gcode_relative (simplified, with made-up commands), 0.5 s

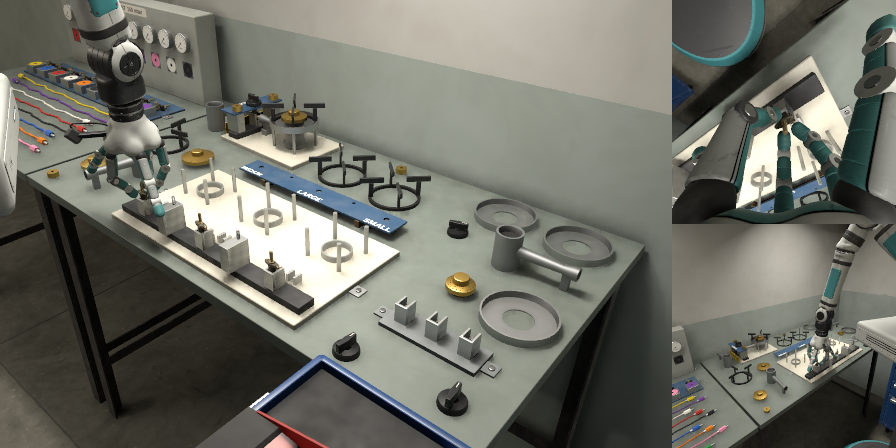R 328 291 73, 2 9 -100, 90 43 5, 20, tips 0 -18 146, 110 -36 132, 10 14 146, -11 15 147, -108 -35 134. Base. Camera 258 -774 589, 35 78 -51, 91 -41 0

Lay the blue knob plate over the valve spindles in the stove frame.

G91 G1 X1.7 Y0.0 Z21.3 A-0.1 B0.1 C0.5 S20.6
M100 (little) 1.6 -0.4 1.6
